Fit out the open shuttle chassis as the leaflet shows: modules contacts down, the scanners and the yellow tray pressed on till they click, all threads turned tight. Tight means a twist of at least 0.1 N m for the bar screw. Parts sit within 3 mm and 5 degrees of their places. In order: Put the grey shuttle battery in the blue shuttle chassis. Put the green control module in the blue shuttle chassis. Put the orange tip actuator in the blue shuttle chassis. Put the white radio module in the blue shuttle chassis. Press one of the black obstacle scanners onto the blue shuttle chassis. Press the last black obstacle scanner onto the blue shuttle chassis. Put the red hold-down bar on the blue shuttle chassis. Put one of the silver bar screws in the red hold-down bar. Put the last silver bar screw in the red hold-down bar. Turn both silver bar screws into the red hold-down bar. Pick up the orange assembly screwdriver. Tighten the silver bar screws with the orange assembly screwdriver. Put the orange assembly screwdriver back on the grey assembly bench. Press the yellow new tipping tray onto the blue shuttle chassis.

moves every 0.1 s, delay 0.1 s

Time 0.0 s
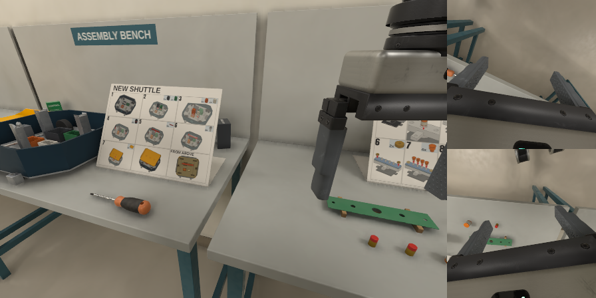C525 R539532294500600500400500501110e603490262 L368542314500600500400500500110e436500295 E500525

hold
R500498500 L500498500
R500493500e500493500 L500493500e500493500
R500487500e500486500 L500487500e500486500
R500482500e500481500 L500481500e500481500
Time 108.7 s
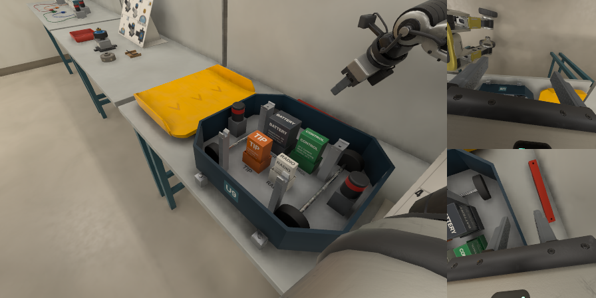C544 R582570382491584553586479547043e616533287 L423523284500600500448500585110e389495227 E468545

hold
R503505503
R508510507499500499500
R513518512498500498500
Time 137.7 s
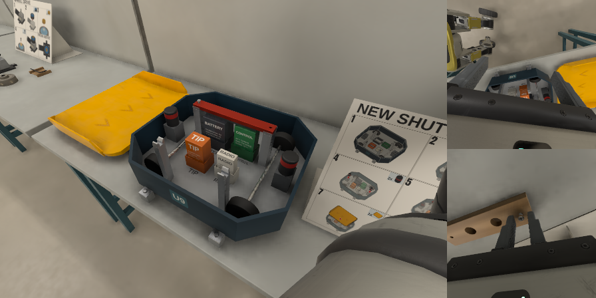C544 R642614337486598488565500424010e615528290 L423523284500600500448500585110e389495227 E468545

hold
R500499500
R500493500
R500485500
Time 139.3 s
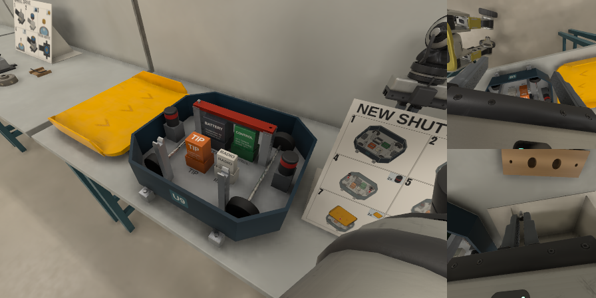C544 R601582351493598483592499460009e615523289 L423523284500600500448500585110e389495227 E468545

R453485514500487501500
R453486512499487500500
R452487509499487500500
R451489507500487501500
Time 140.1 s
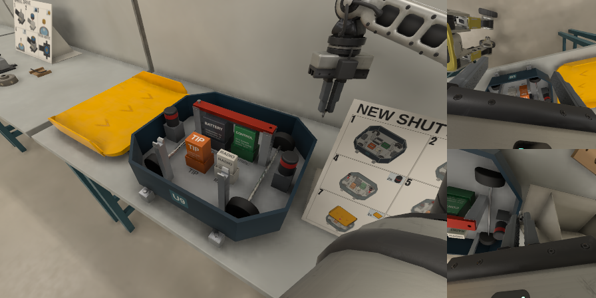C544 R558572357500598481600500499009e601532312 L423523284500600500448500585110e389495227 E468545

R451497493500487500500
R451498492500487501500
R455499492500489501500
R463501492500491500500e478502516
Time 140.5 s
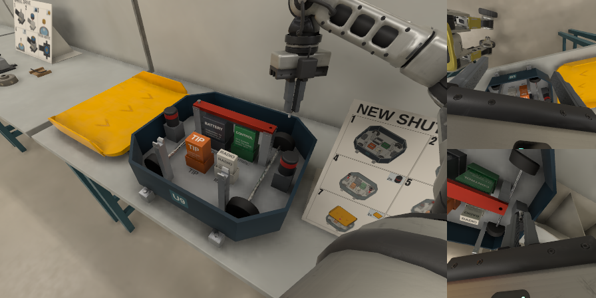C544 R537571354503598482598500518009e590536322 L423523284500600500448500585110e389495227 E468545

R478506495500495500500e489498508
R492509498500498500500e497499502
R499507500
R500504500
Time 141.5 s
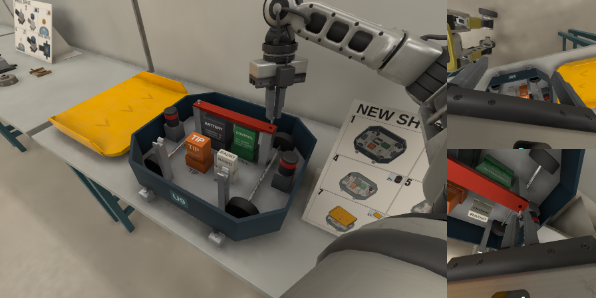C544 R531574353505598482597500523009e587536324 L423523284500600500448500585110e389495227 E468545

R500508500
R500508500
R500508500
R500507500
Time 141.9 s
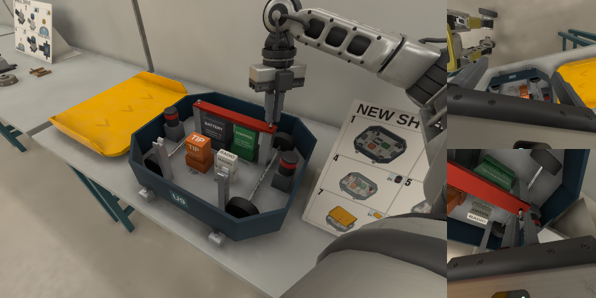C544 R531577353504598481597501523009e587537324 L423523284500600500448500585110e389495227 E468545

R500504500
hold
hold
R500502500
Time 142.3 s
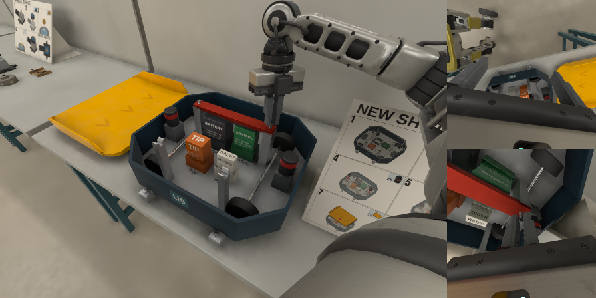C544 R530579353504598481597501523009e587537324 L423523284500600500448500585110e389495227 E468545

R501503500
R501504500
R500504500
R500504500
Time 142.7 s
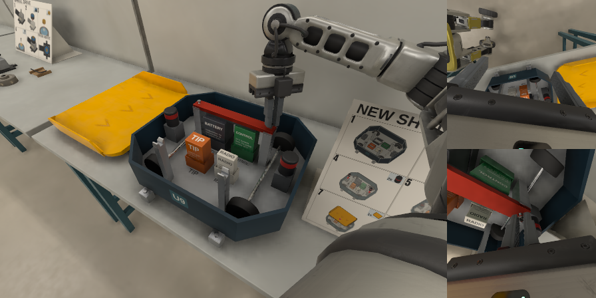C544 R531581353504598481597500523009e587538323 L423523284500600500448500585110e389495227 E468545

R500503500500500500513
hold
hold
hold
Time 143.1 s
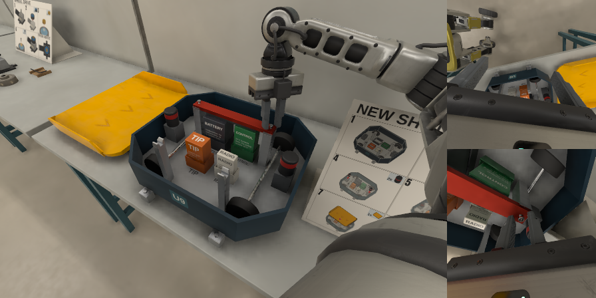C544 R531581353504598481597500523022e587538323 L423523284500600500448500585110e389495227 E468545

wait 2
R500492500500499500500 L494504502500498500460
R497483499500496500500 L485510505500495500460e499498492
R487479496501485500500e488494508 L474518508500491500460e500494487
R477480493501472501500e481488512 L465524510500488500500e499496487
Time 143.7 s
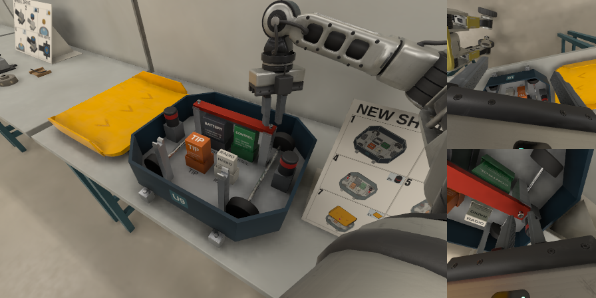C544 R529576353505598482596501528022e585536325 L418526286500600500443500582110e388494224 E468545

R472484493501465501500e478481513 L460530512500486500500e495505492
R470487492501462501497e478477512 L460533512501485500460e492513497
R470489492501462501500e477476510 L462535512501485500460
R470490492501462502500e476480509 L464537511500485501465
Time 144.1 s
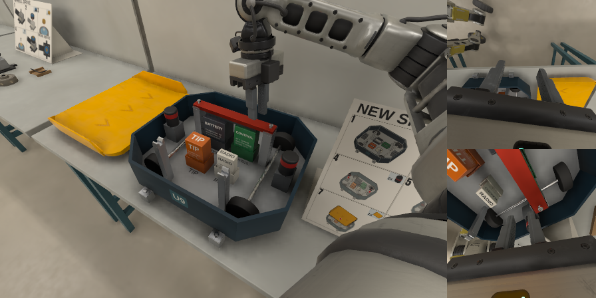C544 R517569350512599488567500574019e575527330 L402540291501600500427500568041e385499222 E468545

R469490492501462502500e475484508 L466538510500486501500
R469491492501463502500e477483506 L468538510500486500500
R468492492500463502500e476485505 L470537509500487500500
R468493492499462502500e474490505 L475532508501488501500
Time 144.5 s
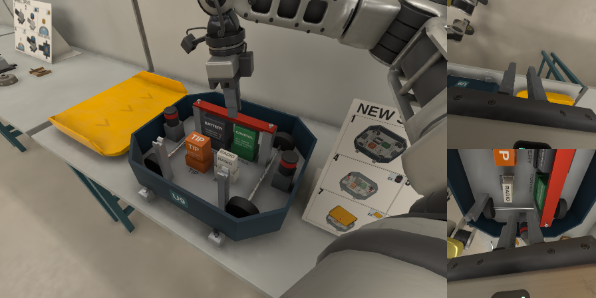C544 R505566347514599497523500597019e567521333 L388555295500600499415501553021e383504224 E468545

R468494492499462502500 L483523506501491501500
R467494491500462503500 L489514503500495500500
R467496491499462503500 L495506502
R467496491499462502500
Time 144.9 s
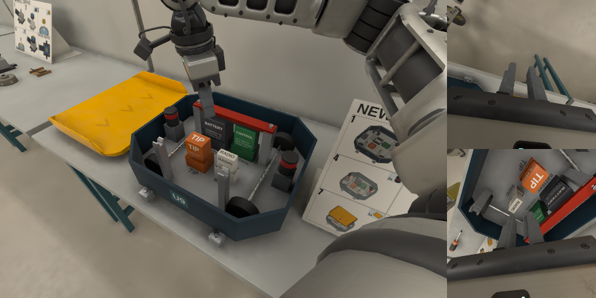C544 R489563342510599504458500591019e553518335 L380566298500600500409500540021e382509226 E468545

R466497491499462502500
R466497490499462501500
R467498490498462501500
R467499490498462501500
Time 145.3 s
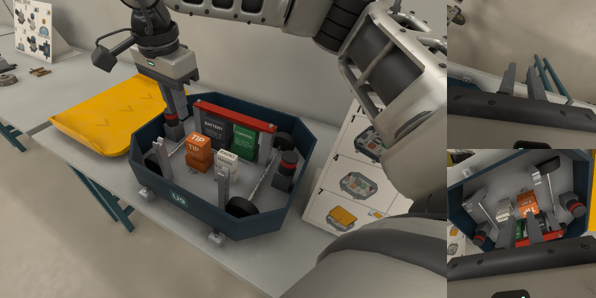C544 R474561338505600507415501552019e541518336 L380566298500600500409500541021e383509226 E468545

R466500490498462501500e473497496
R466501490498462501500
R467502490498462501500
R468503490498462500500
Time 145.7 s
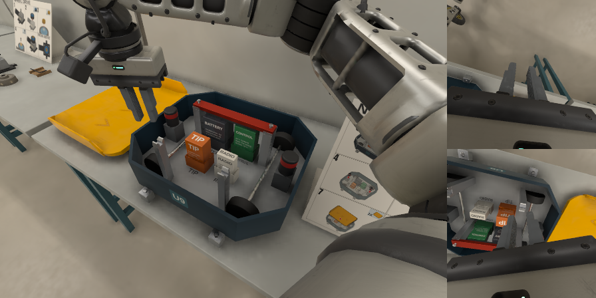C544 R459561334500600505400501497019e528518334 L380566298500600500409500541021e383509226 E468545

R468503489499462500500
R467504489499462500500
R467506490498462500500
R468506490498462499500
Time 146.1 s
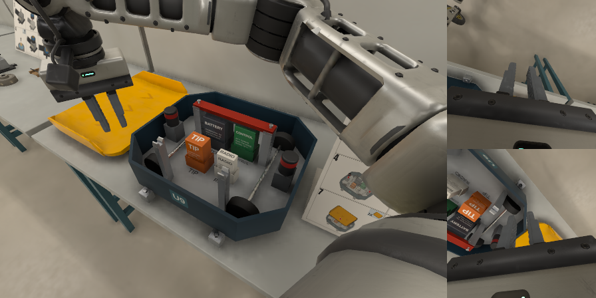C544 R444563329499600502419500442019e514520329 L380566298500600500409500541021e383509226 E468545

R470506490499464499500
R472506491500467499500
R479505494500475500500
R488503496500484500500
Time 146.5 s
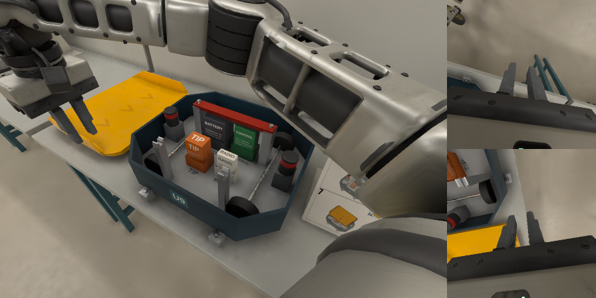C544 R431565325500600500458500409019e502521322 L380566298500600500409500541021e383509226 E468545

R495501498500493500500
R498500499500498500500
hold
hold
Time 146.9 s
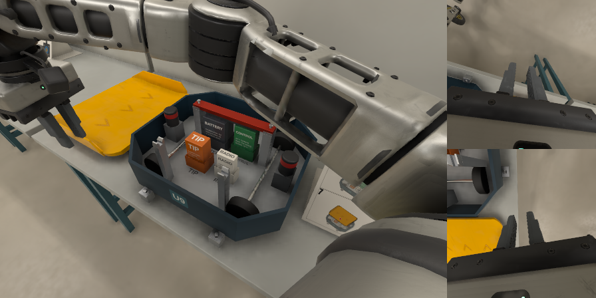C544 R429566325500600500468500405019e500521321 L380566298500600500409500541021e383509226 E468545

B500500501
B500500508
B500500521
L499500499 B500500536
R499500499 L499500498 B500500549
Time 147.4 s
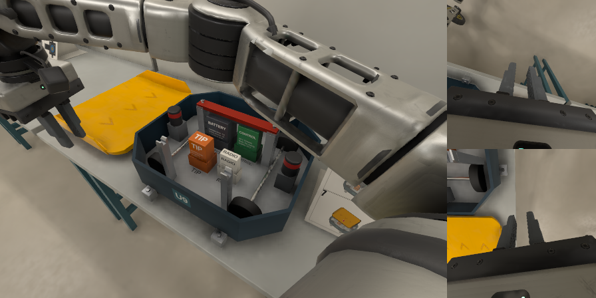C544 R429566325500600500468500405019e498521320 L380566298500600500409500541021e382509224 E468545

R499500499 L499500498 B500500559
B500500566
B500500570
B500500570
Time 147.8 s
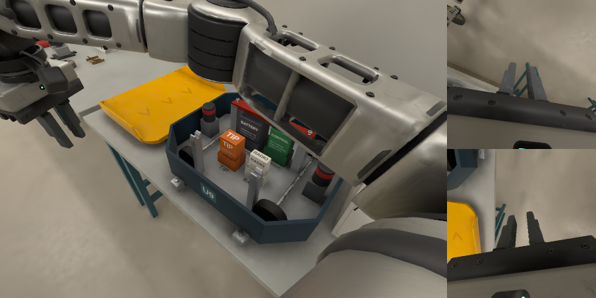C544 R429566324500600500468500405019e497521320 L379566298500600500409500541021e382509222 E468545

B500500566
B500500559
B500500549
B500500537
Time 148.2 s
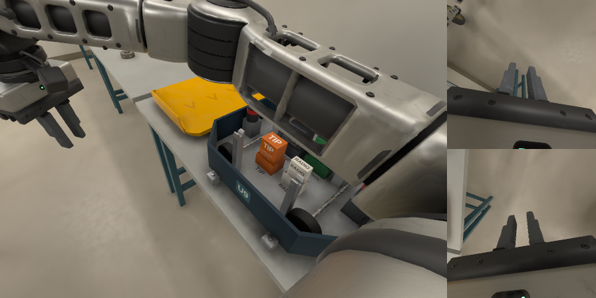C544 R429566325501600500468500405019e498521320 L379566298500600500409500541021e382509224 E468545

L501500501 B500500523
B502500508
R501500501 L501500502 B510500500
B525500499
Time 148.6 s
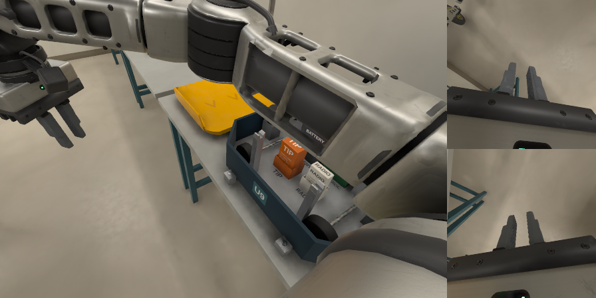C544 R429566325500600500468500405019e500521322 L380566298500600500409500541021e382509227 E468545

B540500500
B549500500
L499501501 B549500500
B542500500
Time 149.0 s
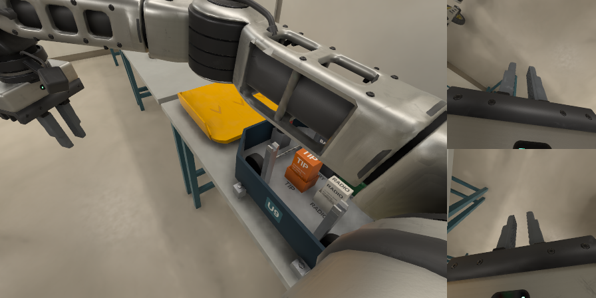C544 R429566325500600500468500405019e499521323 L380566298500600500409500541021e381509228 E468545

B529500500
B512500499
B501500497
B498500491
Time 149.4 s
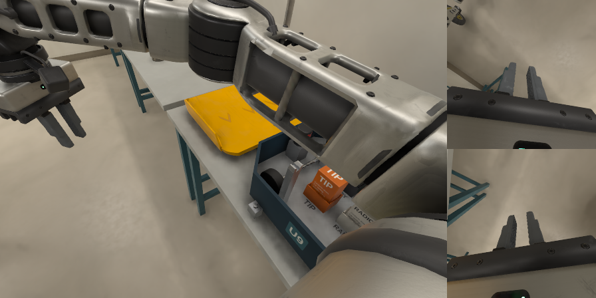C545 R429566325501600500468500405019e501521320 L380566298500600499409500541021e383509226 E468545

B499500484
B500500477
R501500501 B500500471
L501500500 B500500464
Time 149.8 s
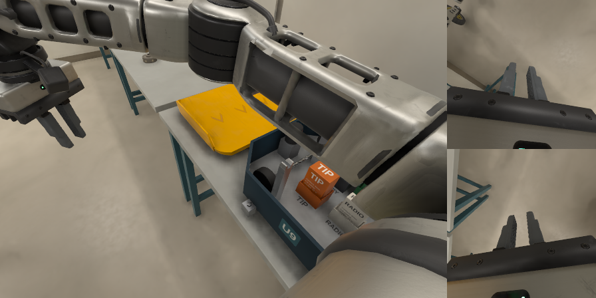C544 R429566325500600500468500405019e502521321 L380566298500600500409500541021e383509228 E468545

B500500458
R500500501 B501500452
L500500501 B501500447
B500500442
